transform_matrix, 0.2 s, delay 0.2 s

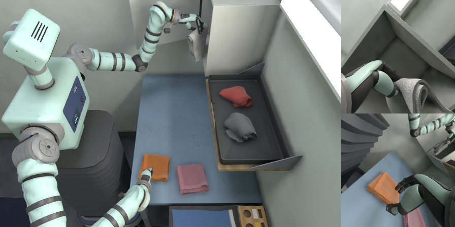R 340 -176 102, 4 20 -98, 18 96 21, 40, tips 13 13 104, 17 65 105, 4 66 105. L 582 372 496, 57 2 -82, -82 -3 -57, 1, tips -1 -29 103, 17 -39 104, 3 -47 109. Base. Camera 468 -588 1072, -2 63 -77, 100 1 -2
right matrix: -0.982 0.183 0.043 0.340 0.188 0.961 0.203 -0.176 -0.004 0.208 -0.978 0.102; gripper: 0.040; thumb: 0.013 0.013 0.104; index: 0.017 0.065 0.105; middle: 0.004 0.066 0.105
left matrix: 0.039 -0.821 0.569 0.582 -0.999 -0.031 0.023 0.372 -0.001 -0.569 -0.822 0.496; gripper: 0.001; thumb: -0.001 -0.029 0.103; index: 0.017 -0.039 0.104; middle: 0.003 -0.047 0.109
base: 0.000 0.000 0.000

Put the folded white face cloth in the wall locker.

right matrix: -0.983 0.181 0.042 0.340 0.186 0.962 0.203 -0.176 -0.004 0.207 -0.978 0.102; index: 0.018 0.065 0.105
left matrix: 0.043 -0.817 0.575 0.613 -0.999 -0.034 0.025 0.378 -0.001 -0.575 -0.818 0.495; gripper: 0.000; thumb: 0.015 -0.058 0.091; index: 0.016 -0.024 0.096; middle: 0.005 -0.029 0.099
